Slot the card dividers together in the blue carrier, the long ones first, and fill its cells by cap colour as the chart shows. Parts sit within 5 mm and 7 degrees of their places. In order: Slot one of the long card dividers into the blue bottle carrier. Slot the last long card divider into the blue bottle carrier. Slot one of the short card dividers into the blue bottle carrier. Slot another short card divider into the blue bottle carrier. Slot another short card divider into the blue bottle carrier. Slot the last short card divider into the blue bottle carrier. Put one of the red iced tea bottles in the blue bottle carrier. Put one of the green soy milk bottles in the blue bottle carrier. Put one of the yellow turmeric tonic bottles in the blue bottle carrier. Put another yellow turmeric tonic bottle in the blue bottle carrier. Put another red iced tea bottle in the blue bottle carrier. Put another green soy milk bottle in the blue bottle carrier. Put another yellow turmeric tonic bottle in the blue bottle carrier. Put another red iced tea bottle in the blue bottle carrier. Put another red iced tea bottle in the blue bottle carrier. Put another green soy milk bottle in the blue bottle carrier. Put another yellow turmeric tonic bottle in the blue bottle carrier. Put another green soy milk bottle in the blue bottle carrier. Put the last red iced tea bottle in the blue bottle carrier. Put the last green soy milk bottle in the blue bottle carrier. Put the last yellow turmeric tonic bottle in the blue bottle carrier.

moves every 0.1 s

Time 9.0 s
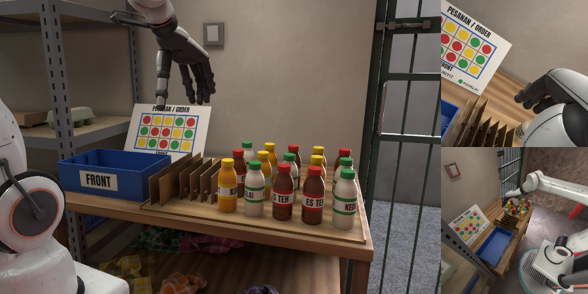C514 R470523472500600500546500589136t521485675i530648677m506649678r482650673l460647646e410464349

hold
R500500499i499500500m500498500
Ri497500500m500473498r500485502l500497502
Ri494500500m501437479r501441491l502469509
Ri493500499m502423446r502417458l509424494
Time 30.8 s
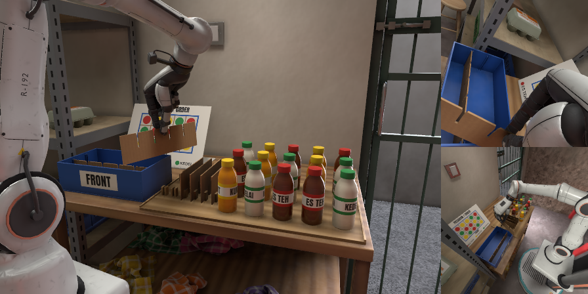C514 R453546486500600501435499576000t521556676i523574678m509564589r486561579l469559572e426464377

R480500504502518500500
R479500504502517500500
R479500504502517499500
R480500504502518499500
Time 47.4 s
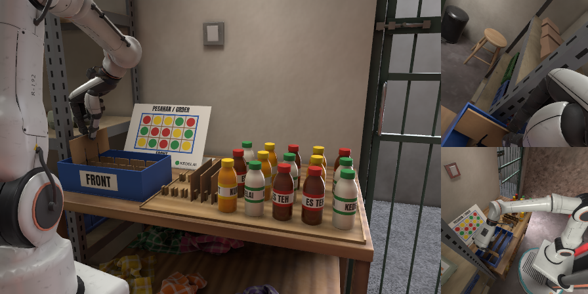C514 R395552499496600507408494539000t521558676i523576678m509564589r485561580l469559572e420465386

R501508500498500501500
R502509502496500501500
R502509503496500501500
R501507502497500501500
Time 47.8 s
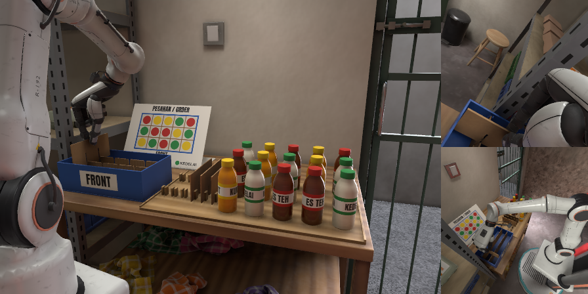C514 R395556500495600503408495540000t521558676i523577678m509564589r485561580l469559572e420467391

R501504501
hold
hold
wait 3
R502498499
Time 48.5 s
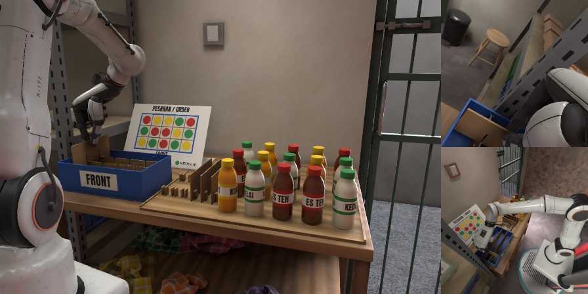C514 R395558501495600501408495540000t521558676i523577678m509564589r485561580l469559572e421467392

hold
hold
hold
R500506499
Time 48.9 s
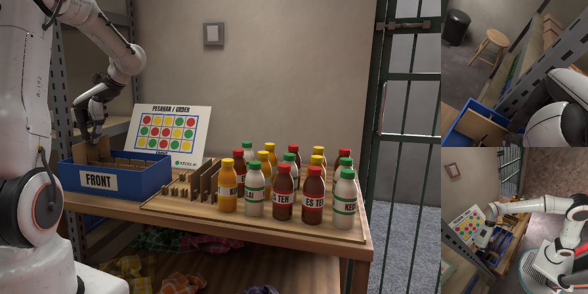C514 R395557501495600501408495540000t521558676i523577678m509564589r485561580l469559572e421467392

R501514499500499500500
R501521499
R501523499
R500523498
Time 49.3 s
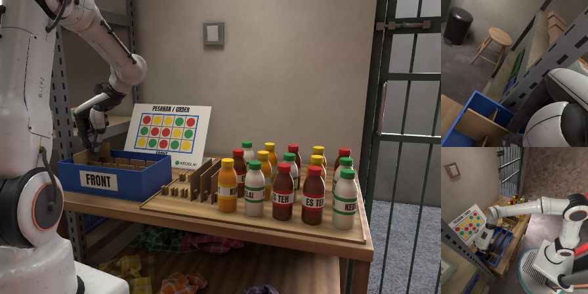C514 R396566501495600501408495539000t521558676i523577678m509564589r485561580l469559572e421468395

R500520498
R501516499
R501510499
R501504499
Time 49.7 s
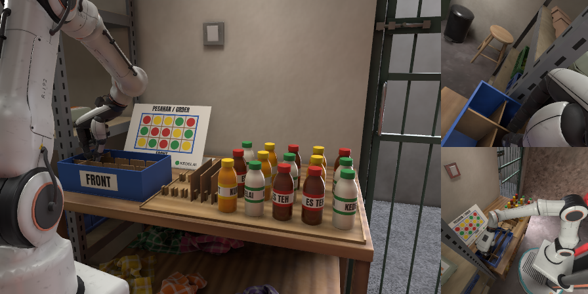C514 R395573501495600501408495539000t521558676i523577678m509564589r485561580l469559572e421469398

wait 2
Rt502508497i502492497
R500500499t499500500i500499500
Rt500499500i500501500
Rt500498500i499502500
Rt500498500
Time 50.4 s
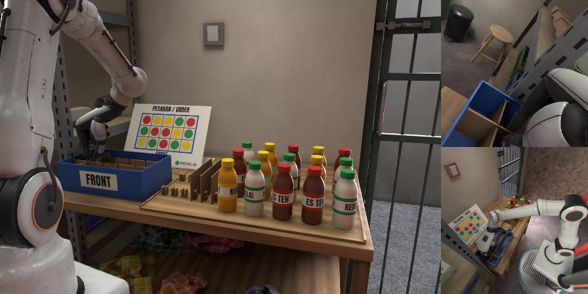C514 R395573501495600501408495539000t521556677i523578678m509564589r485561580l469559572e421469398

R500497498t500498500i499503500
R500490498t500494500i499506500m500499506r500498505l501498503
R503482498i499505500l501497505
R515476496i500503500m500499511r501496506l501497508
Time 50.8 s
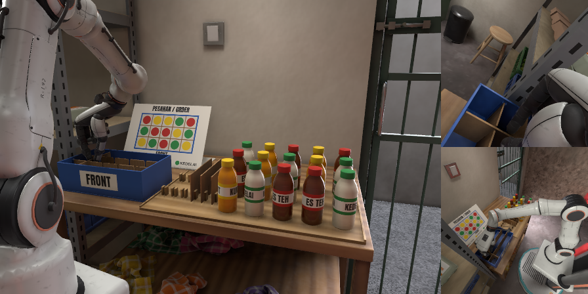C514 R396570501495600501408495539001t521551677i522583678m509563594r486559583l469557575e421468396

R528474492500499500500r500498507
R542481489500499499500m500501506r500499506l500500504
R549491486499499499500m500500503r500501505l500500502
R551498486m500500503r500500503l501500503
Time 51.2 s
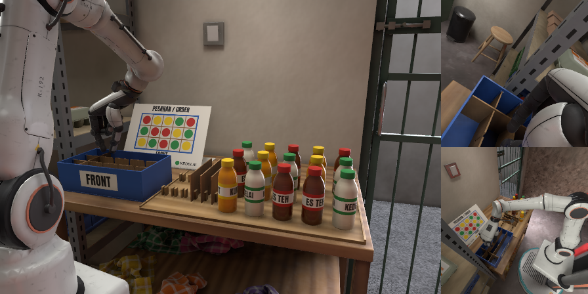C514 R412562496495600502407495538002t521550676i523584678m509563602r486557591l469556582e424467392

R552498486499499499500r500500503l501500502
R553498485499498498500m500500503l501500502
R552498486
R552499486498499498500
